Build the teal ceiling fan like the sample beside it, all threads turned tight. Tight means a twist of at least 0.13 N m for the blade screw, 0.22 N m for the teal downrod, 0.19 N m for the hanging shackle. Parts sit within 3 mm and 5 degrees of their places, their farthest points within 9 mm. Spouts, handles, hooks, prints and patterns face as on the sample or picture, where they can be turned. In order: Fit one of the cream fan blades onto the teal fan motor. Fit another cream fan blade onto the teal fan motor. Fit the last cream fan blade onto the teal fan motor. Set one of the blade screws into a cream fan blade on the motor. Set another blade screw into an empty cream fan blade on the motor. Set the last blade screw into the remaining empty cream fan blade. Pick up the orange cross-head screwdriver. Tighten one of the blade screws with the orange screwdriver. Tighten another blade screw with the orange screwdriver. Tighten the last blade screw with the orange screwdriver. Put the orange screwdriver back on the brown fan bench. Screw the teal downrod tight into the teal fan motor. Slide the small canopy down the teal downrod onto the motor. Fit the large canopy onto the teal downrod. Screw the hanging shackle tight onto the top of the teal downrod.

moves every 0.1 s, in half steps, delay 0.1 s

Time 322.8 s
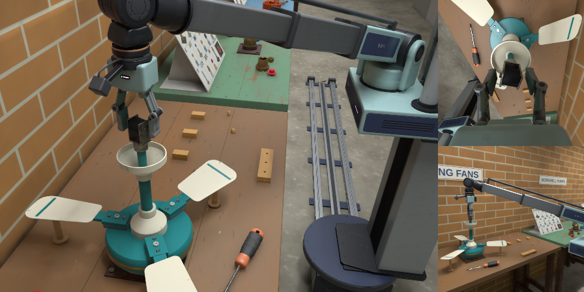C533 R464598412500600500404500527054e482547428

R500500500500366500500
R500500500500366500500
R500500500500364500500
R500500500500364500500
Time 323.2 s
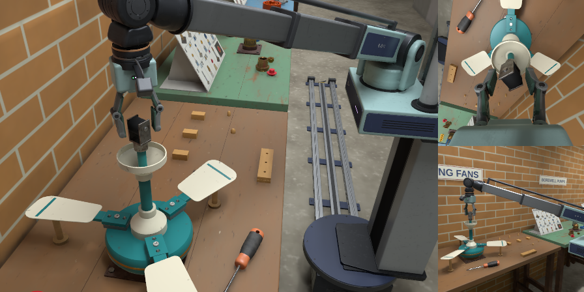C533 R464598412500600500413500451054e482547428

R500500500500364500500
R500500500500366500500
R500500500500364500500
R500500500500364500500
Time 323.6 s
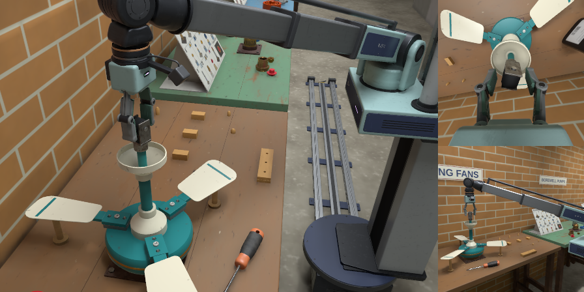C533 R464598412500600500474500403054e482547428

R500500500500364500500
R500500500500366500500
R500500500500366500500
R500500500500364500500
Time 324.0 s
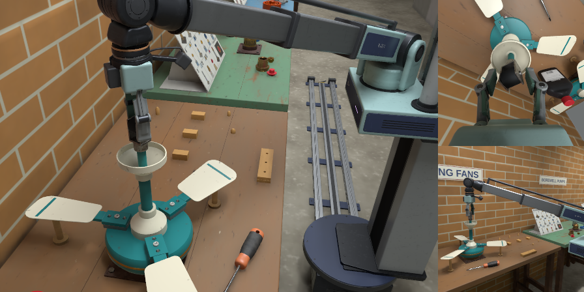C533 R464598412500600500551499414054e482547428

R500500500500364500500
R500500500500364502500
R500500500500364502500
R500500500500364502500
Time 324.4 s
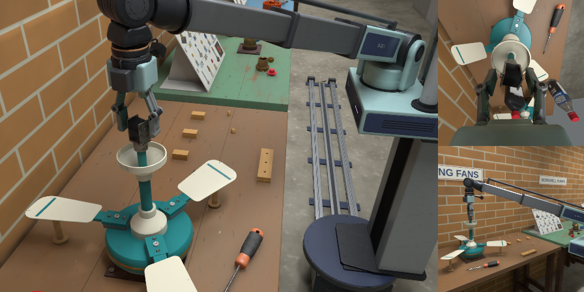C533 R464598412500600500597500477054e482547428

R500500500500364500500
R500500500500366500500
R500500500500380500500
R500500500500404500500
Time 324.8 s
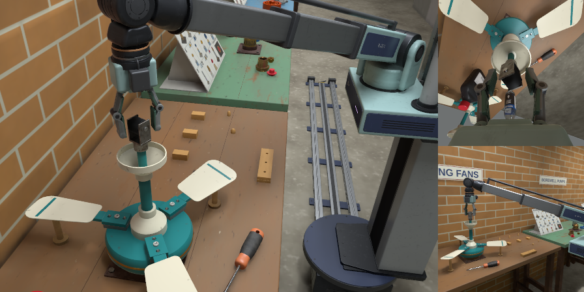C533 R464598412500600500584500553054e482547428

R500500500500436500500
hold
hold
hold
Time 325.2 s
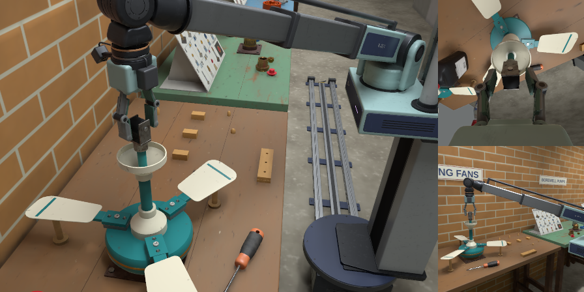C533 R464598412500600500560500580054e482547428

hold
R500500500500500500460
R500500500500500500460
R500500500500500500460
R500500500500500500463
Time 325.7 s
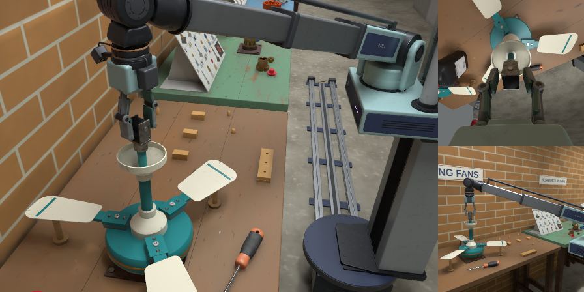C533 R464598412500600500560500580037e482547428

hold
hold
R500500500500502500500
R500500500500518500500
R500500500500540500500
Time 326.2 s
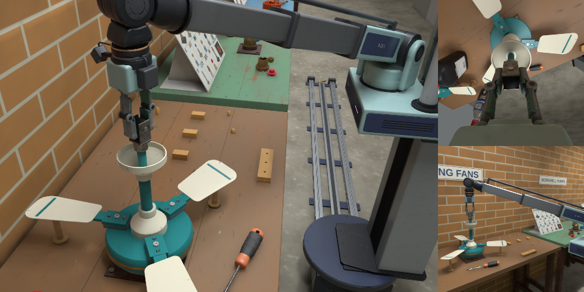C533 R464597412500600500560500580030e482547428

R500500500500574500500
R500500500500604500500
R500500500500624500500
R500500500500632500500
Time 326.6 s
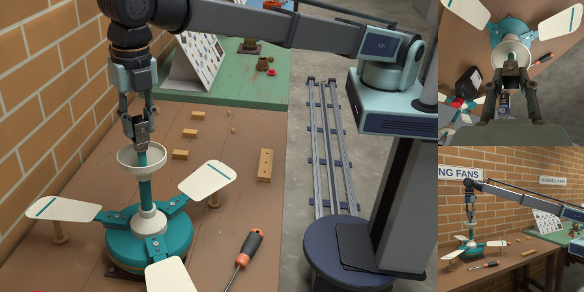C533 R464598412500600500589500545030e482547428

R500500500500634500500
R500500500500636500500
R500500500500636500500
R500500500500636500500
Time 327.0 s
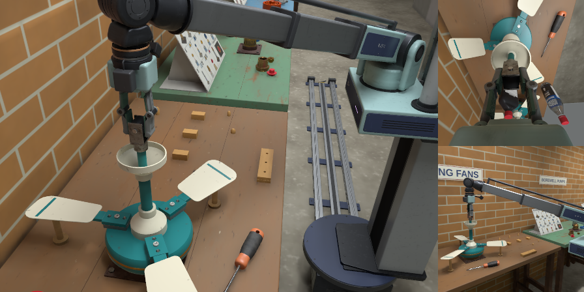C533 R464598412500600500595500469030e482547428

R500500500500636500500
R500500500500636500500
R500500500500636500500
R500500500500636498500
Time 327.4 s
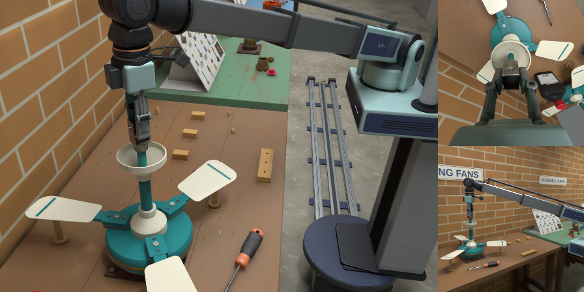C533 R464598412500600500544500410030e482547428

R500500500500636498500
R500500500500636500500
R500500500500636500500
R500500500498636500500
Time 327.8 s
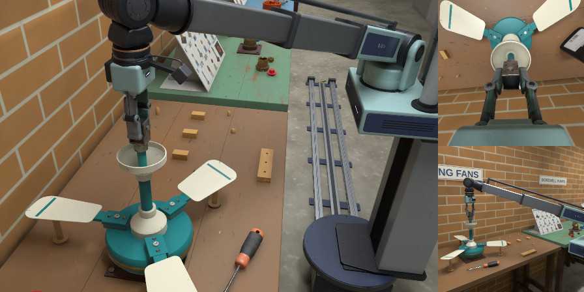C533 R464598412500600500466500406030e482548428

R500500500498636500500
R500500500498634500500
R500500500498634500500
R500500502498636500500
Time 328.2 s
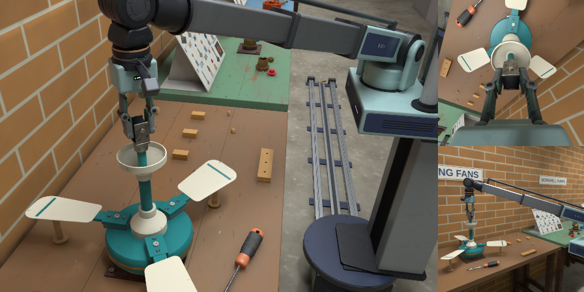C533 R464598412500600500409500459030e482548428

R500500502498636500500
R500500502498632500500
R500500500500610500500
R500500500500580500500
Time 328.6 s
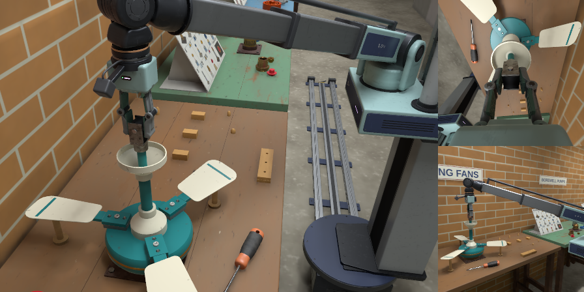C533 R464598412500600500406500535030e482548428

R500500500500546500500
hold
hold
hold
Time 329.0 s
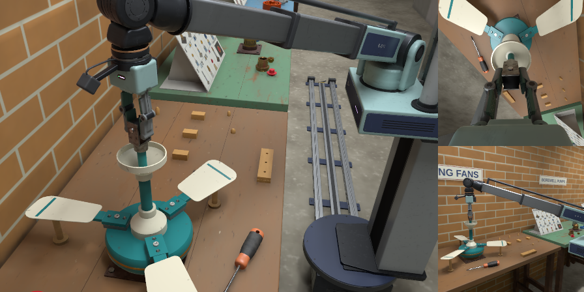C533 R464598412500600500419500559030e482548428

hold
R500500500500502500525
hold
hold
hold
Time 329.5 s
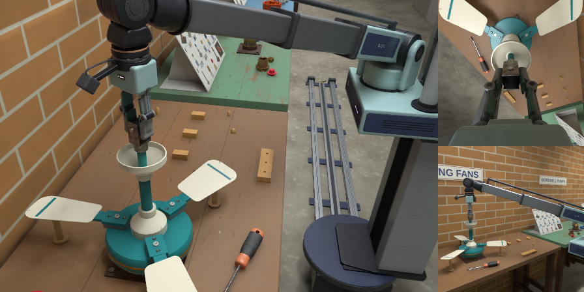C533 R464598412500600500420500560033e482548427

hold
hold
R500500500498490500500
R500500500500472500500
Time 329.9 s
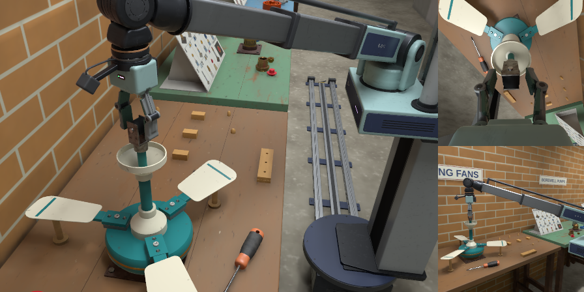C533 R464598412500600500420500560055e482548428

R500500502500442500500
R500500500500410500500
R500500500500384500500
R500500500500372500500
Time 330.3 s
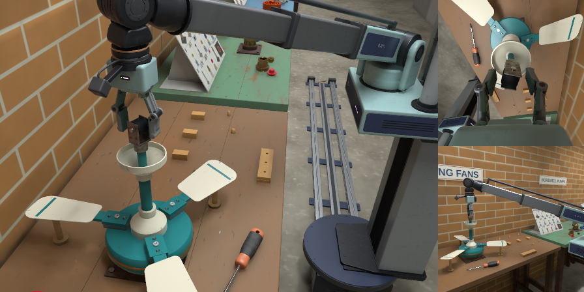C533 R464598412500600500404500527055e482548428

R500500500500366500500
R500500500500364500500
R500500500500364500500
R500500500500364500500
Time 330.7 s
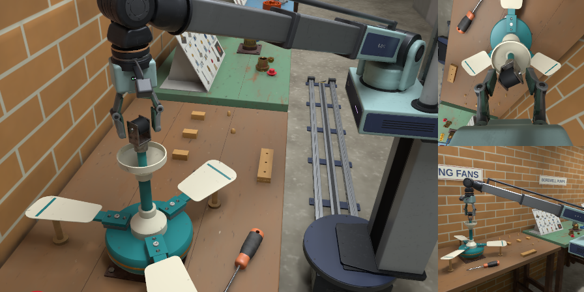C533 R464598412500600500413500451055e482548428

R500500500500364500500
R500500500500364500500
R500500500500366500500
R500500500500366500500
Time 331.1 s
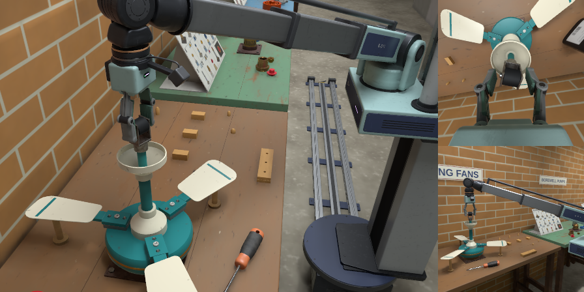C533 R464598412500600500475500403055e482548428

R500500500500366500500
R500500500500364500500
R500500500500364500500
R500500500500364500500
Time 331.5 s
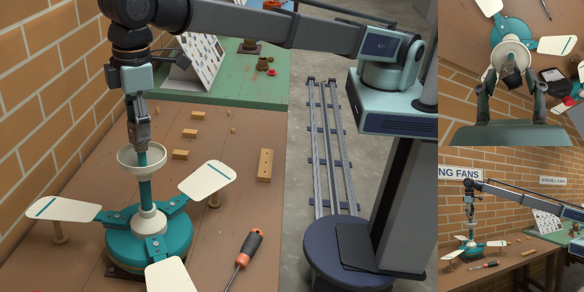C533 R464598412500600500551500414055e482548428

R500500500500364500500
R500500500500364500500
R500500500500364500500
R500500500500364500500
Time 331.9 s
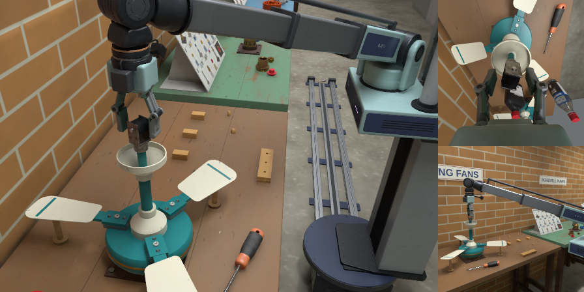C533 R464598412500600500597500477055e482548428

R500500500500366500500
R500500500500366500500
R500500500500380500500
R500500500500404500500
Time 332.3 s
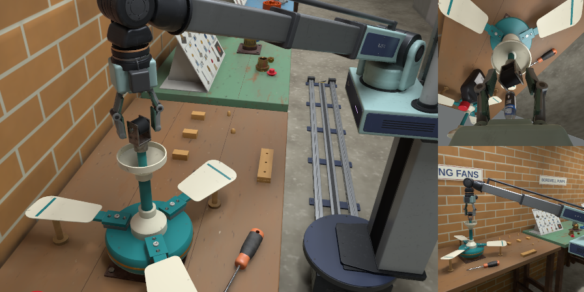C533 R464598412500600500585500553055e482548428

R500500500500436500500
hold
hold
hold
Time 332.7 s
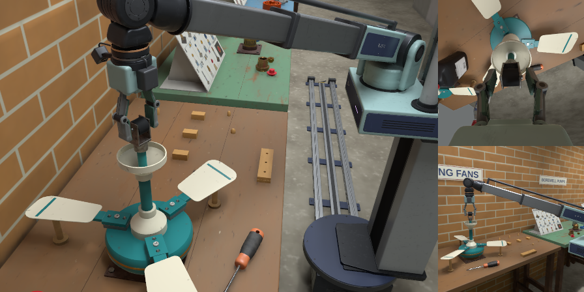C533 R464598412500600500560500580055e482548428

hold
R500500500500500500460
R500500500500500500460
R500500500500500500460
hold
R500500500500500500460
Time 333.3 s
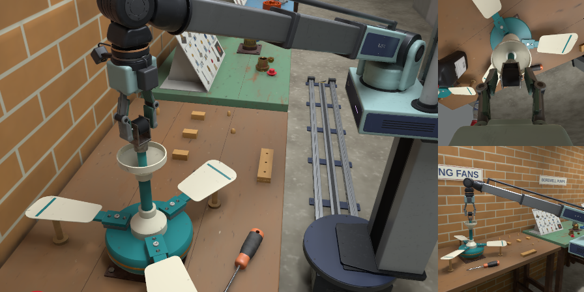C533 R464598412500600500560500580042e482548428

R500500500500500500490
R500500500500502500490
R500500500500516500490
R500500500500538500500
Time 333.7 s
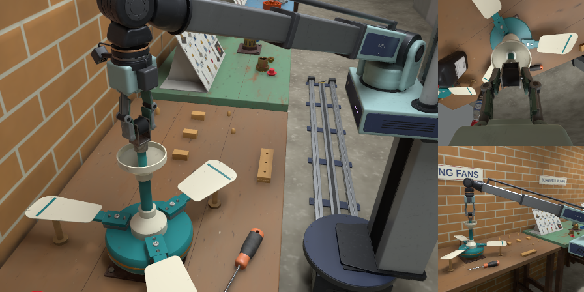C533 R464598412500600500560500580039e482548428

R500500500500572500500
R500500500500602500500
R500500500500620500500
R500500500500628500500
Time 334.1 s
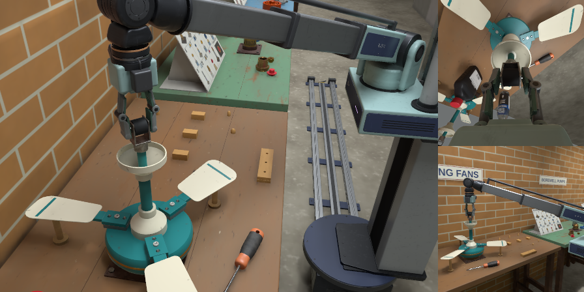C533 R464598412500600500588500547039e482548428

R500500500500630500500
R500500500500632500500
R500500500500632500500
R500500500500632500500
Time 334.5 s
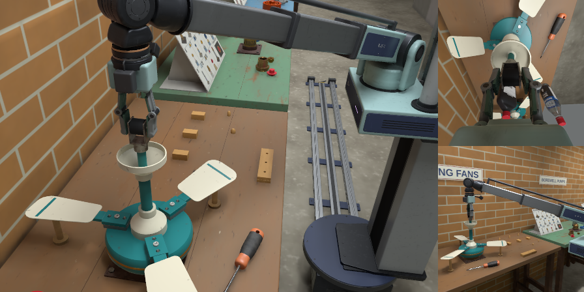C533 R464598412500600500596500472039e482548428

R500500500500632500500
R500500500500632500500
R500500500500630500500
R500500500500630500500
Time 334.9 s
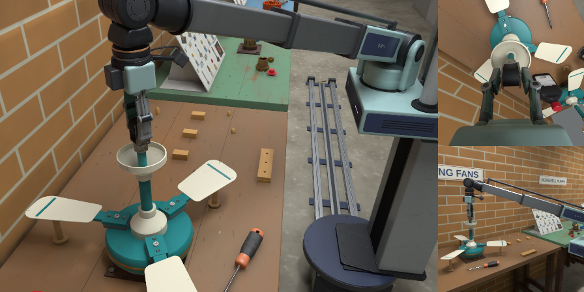C533 R464598412500600500549500413039e482548428

R500500500500632500500
R500500500500632500500
R500500500500632500500
R500500500500632500500
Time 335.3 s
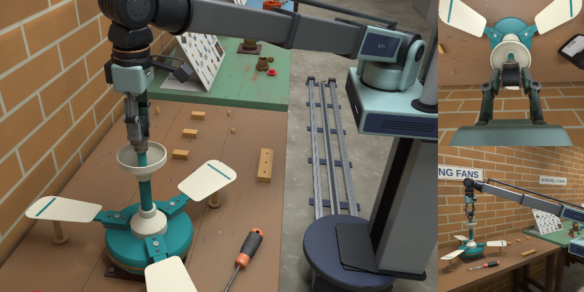C533 R464598412500600500474500403039e482548428

R500500500500632500500
R500500500498630500500
R500500500498630500500
R500500500498628500500
